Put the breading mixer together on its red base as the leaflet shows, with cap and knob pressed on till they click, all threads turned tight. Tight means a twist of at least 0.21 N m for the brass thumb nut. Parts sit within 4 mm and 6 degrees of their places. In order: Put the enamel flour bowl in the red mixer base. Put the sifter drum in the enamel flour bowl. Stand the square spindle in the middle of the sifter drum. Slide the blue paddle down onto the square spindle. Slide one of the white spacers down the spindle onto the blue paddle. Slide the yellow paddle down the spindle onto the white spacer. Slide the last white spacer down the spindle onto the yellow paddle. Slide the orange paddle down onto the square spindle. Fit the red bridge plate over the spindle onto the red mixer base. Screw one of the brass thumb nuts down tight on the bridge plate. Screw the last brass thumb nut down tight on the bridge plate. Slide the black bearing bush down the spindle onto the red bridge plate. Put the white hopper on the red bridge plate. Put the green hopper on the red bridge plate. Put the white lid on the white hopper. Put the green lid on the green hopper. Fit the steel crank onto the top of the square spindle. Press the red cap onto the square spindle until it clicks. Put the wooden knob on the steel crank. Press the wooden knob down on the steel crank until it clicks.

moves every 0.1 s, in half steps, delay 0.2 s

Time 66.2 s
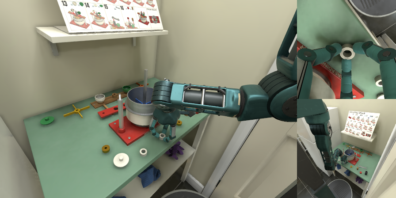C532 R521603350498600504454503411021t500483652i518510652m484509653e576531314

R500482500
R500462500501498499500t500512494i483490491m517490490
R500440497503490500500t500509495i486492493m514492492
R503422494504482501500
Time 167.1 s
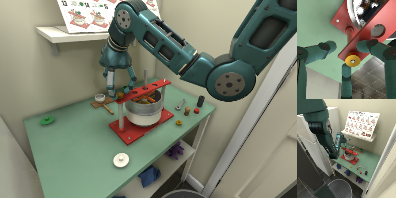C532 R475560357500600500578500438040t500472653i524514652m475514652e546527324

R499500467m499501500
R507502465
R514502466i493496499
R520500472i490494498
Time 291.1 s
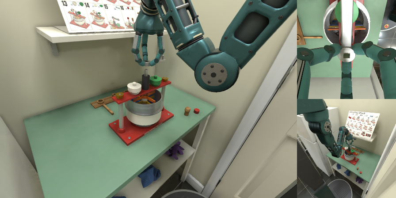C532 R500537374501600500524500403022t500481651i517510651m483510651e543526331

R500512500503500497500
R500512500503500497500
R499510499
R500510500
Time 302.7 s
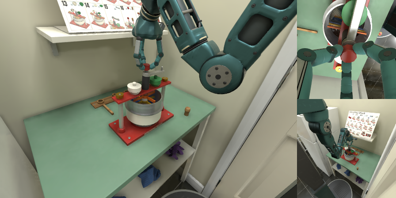C532 R499541374500600499544498410019t500485651i518510651m484509652e547526330

R500512500t500524486i464483474m537483471
R500510500t500519490i470487481m531486479
R501512501t500517492i472489483m529488481
R501514501t500519490i470487481m531486479
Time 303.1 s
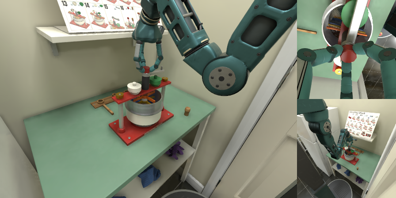C532 R499543374500600499545499410019t500485651i518510651m484509652e548527329

Rt500522487i466485477m534484475
R500512500t500525485i464483473m537483471
Ri463483473m537482471
Ri463483473m537483471
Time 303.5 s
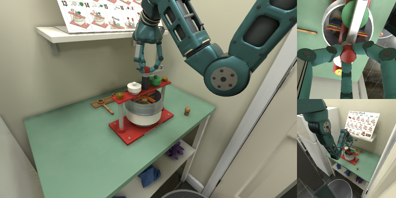C532 R500543375500600499545499410019t500485651i518510651m484509652e549527329

R500510500t500517491i474488485m526488484
R500504500500500500500t500504498i493497497m507497497
R500500500t500499500i501500500m499500500
Rt500499500
Rt500498500i501500500m499500500
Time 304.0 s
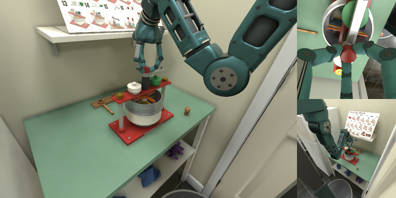C532 R500543375500600499545499410022t500483652i519511652m483510652e549527329

Rt500498500i501501500m499501500
R500494500t500491500i506503500m494503500
R500476500t500488500i510506500m490506500
R503462500i508505500m492505500
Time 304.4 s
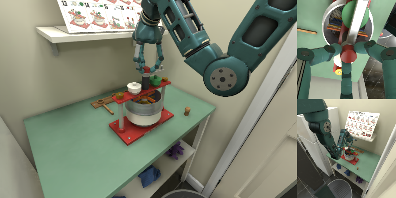C532 R500543375500600499545499410029t500479652i522513652m481511652e549527329

R513462502500502500500i503502500
R531474500500508500500i499499500m499501500
R561488496500516500500t500499501i498499501
R586504497499520501500
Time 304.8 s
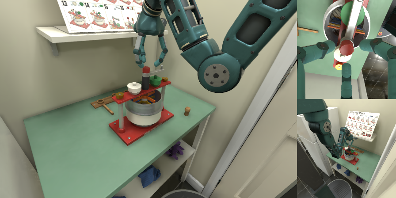C532 R502536375500600499542500409046t500470652i528516652m473516652e546526331

R599526501499522501500
R595544508500524500500
R588562512500524500500
R579572518500522500500
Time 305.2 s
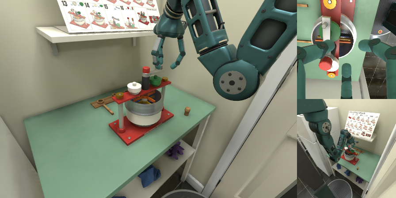C532 R521541375498600499528499404046t500469653i527516653m473516652e559529324

R572580522501520499500
R566584527501518499500
R562586532501516499500
R559586534503516497500
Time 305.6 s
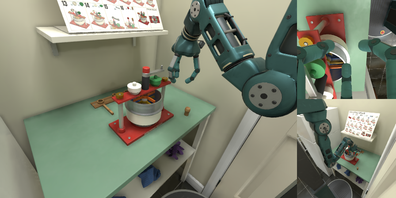C532 R537557379498600499513499401046t500469653i527516653m473516652e568529311

R555586536503514497500
R549582533503514497500
R541572530503512497500
R534558526503510497500
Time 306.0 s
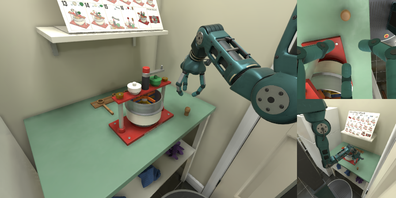C532 R549574386499600499502499400046t500469653i527516653m473516652e567528307

R524544521501506499500
R515530513501504499500
R508514506
hold
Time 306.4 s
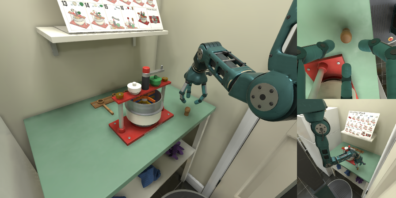C532 R554584390499600499496499400046t500469653i527516653m473516652e566529308

R500500500
hold
R500508500
R500526500
R500542500
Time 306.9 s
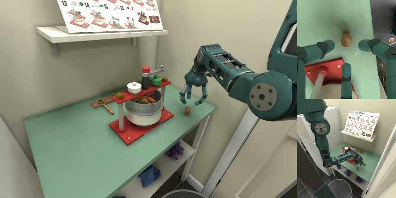C532 R554585391500600500496500400046t500469653i527516653m473516652e566529308

R500548500
R500546500
R500540500
R499530501
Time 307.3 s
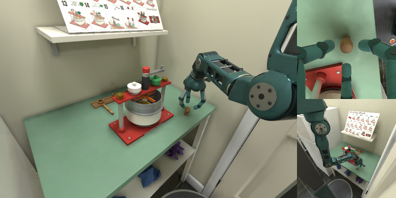C532 R554593391500600500496500400046t500469653i527516653m473516652e566529309

hold
R500504500
hold
hold
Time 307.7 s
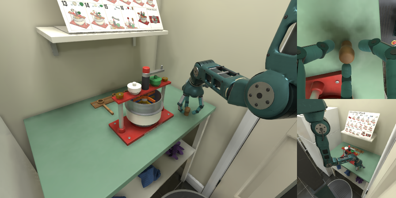C532 R554599391500600500496500400046t500469653i527516653m473516652e566529309

Rt500505500i496498500m503498501
Rt500506500i495497500
Rt500506500i495497500m504498500
Rt500506500i495497500m505497500
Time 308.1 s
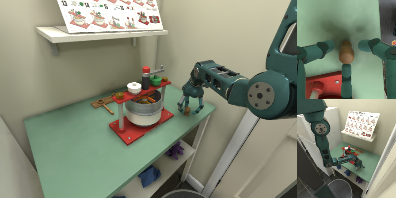C532 R554599391500600500496500400042t500471653i525515653m474515653e566529309

Rt500506500i495497500m505497500
Rt500506500i495497500m505497500
Rt500506500i495497500m505497500
Rt500506500i495497500m505497500
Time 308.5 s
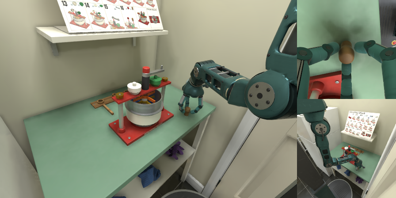C532 R554599391500600500496500400028t500479653i519511653m479512653e566529309

Rt500508496i490494495m510494495
Rt500519489i476486484m524486484
Rt500528481i465480471m535480472
Rt500529481i464479470m536480471
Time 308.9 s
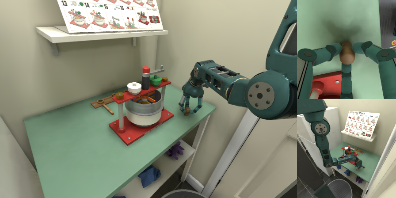C532 R554599391500600500496500400022t500483653i517510653m482510653e566529309

R500492500t500527482i465480471m535480472
R499472501t500527483
R493450501
R483428500
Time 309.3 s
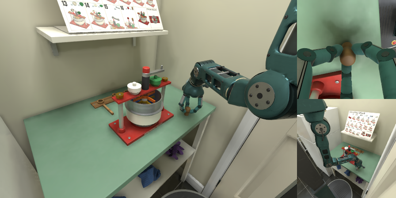C532 R554597391500600500496500400019t500485651i516509652m483510652e566529309

R473412501497498500500
R466402503497496500500
R459398504497496500500
R456400504499494501500
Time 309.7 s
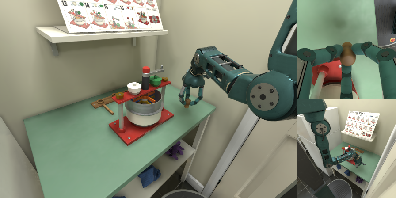C532 R550582391500600500497500400019t500485651i516509652m483510652e566529310

R453402504499494501500
R452404502497492500500
R446404502497490500500
R443406502499488501500
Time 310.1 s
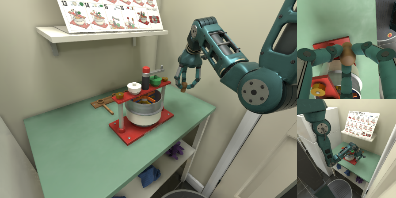C532 R541561391499600499501500400019t500485651i516509652m483510652e563529319

R442408501500488500500
R442414498500486500500
R442424495500486500500
R445444492500486500500
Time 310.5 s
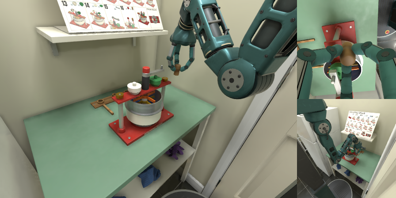C532 R530541391500600500510500400019t500485651i516509652m483510652e555527333

R449464491500488500500
R458486491500490500500
R469498491500492500500
R483502494500494500500t500526484i464481471m536481472
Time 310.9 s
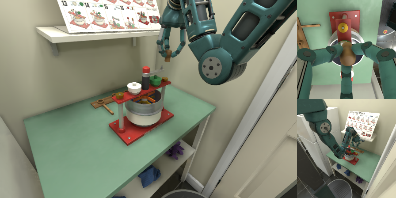C532 R518531390500600500519500402019t500485651i516509652m483510652e547524339

Ri464481471m536481472
Ri464481471m536481472
Ri464481471m536481472
R500502500499500501500i464481471m536481472
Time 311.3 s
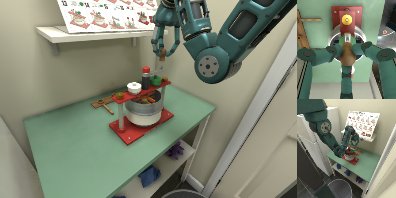C532 R515531389500600500522500403019t500485651i516509652m483510652e546524339

R500506500i464481471m536481472
R501510501497500500500i464481471m536481472
R503512503497500500500i464481471m536481472
R503512503497500500500i464481471m536481472
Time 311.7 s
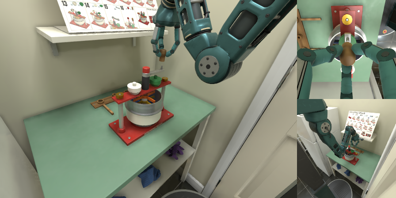C532 R515532389499600500522500403019t500485651i516509652m483510652e547525339

R503512500496500501500i464481471m536481472
R503512500i464481471m536481472
R501512501497500500500i464481471m536481472
R501512501i464481471m536481472
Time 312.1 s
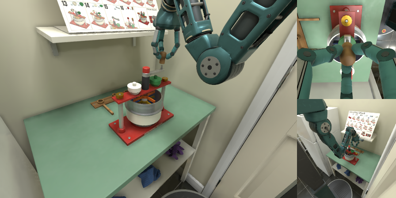C532 R516535389499600497522497403019t500485651i516509652m483510652e548525338

R500510500i464481471m536481472
R500510500i464481471m536482472
R500512500i464481471m536482472
R500512500i464481471m536482472
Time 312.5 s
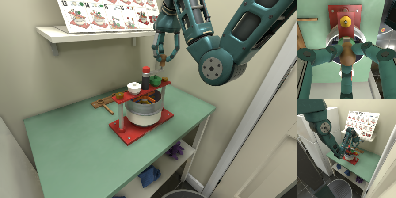C532 R516537389499600496522496403019t500485651i516509652m483510652e549525337

R500512500i464481471m536482472
Ri464481471m536482472
Ri464481471m537482472
R500500500i464481471m537482472
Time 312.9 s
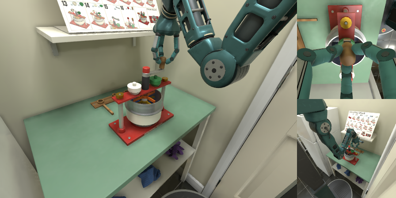C532 R516539389499600496522496403019t500485651i516509652m483510652e550526336

Ri463481471m537482472
Rt500522487i468484476m532484477
Rt500510495i485492492m515493492
Rt500499500i500500501m500500501
Rt500499500i501500500m499500500
Rt500499500i501500500m499501500
Rt500499499i501501499m499501499
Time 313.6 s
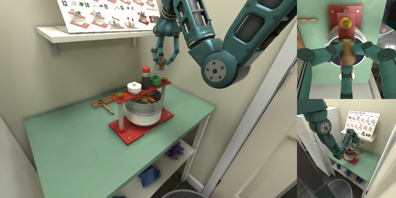C532 R516540389499600496522496403023t500482652i518510653m481511653e550526336

R500498500t500496499i503502499m497502499
R500482500t500488500i509505499m491505499
R500462500t500483501i512507500m488507500
R500456500499502501500t500482501i515509500m485509500
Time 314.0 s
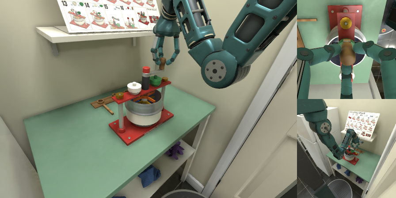C532 R516539389499600496522496403029t500479651i520512652m479512652e549526337

R501464501499504504500t500484501i514508501m486508501
R506480503497508511500t500489500i510506500m491505500
R510492502494512520500
R514504500491516525500t500498500
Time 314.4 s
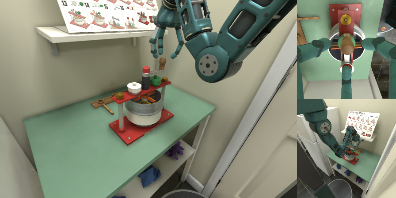C532 R516531390495600495520496402072t500456653i538522653m461522653e547524341

R517512500491520531500
R518516502490522532500
R516516502487522532500
R514516500484520530500
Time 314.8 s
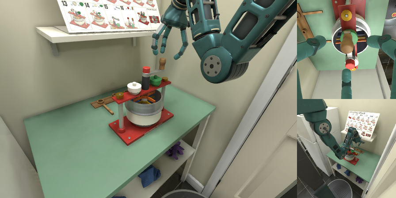C532 R518532390477597492509494401076t500454652i540523652m460523652e554526338

R514516500481520530500
R514514500481520530500
R513514499480520528500
R513512499479518527500
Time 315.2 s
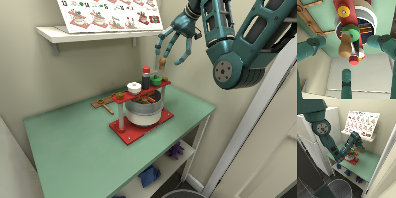C532 R521535389454588485497482402076t500454652i540523652m460523652e560527334

R513512499476516527500
R513512499476516527500
R511514497474516525500
R511514497471514525500
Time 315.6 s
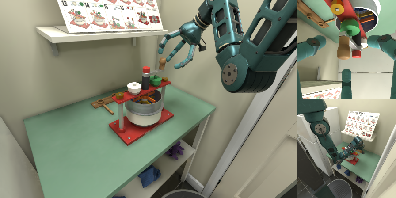C532 R523537389435573479490465407076t500454652i540523652m460523652e563528331

R510512499471514525500
R510512499471512525500
R511512497471510525500
R511514497471510525500
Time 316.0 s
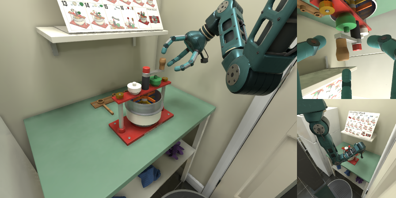C532 R525540388421555474489445417076t500454652i540523652m460523652e565528330

R510514499470510524500
R510514499470508524500
R510514499470506524500
R509512497473504521500
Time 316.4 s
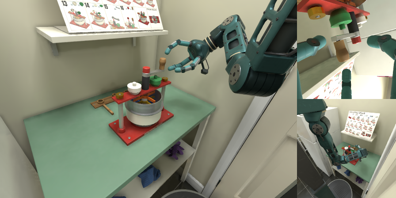C532 R527542388410533470495427432076t500454652i540523652m460523652e567528331

R506510497477502517500
R487508493483502511500
R468506487489502508500
R458502483
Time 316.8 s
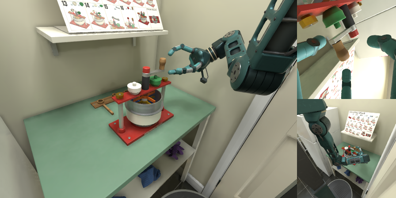C532 R527544387406513468506415448076t500454652i540523652m460523652e568528332

R459500484
R475500491500500500500
hold
R500500500
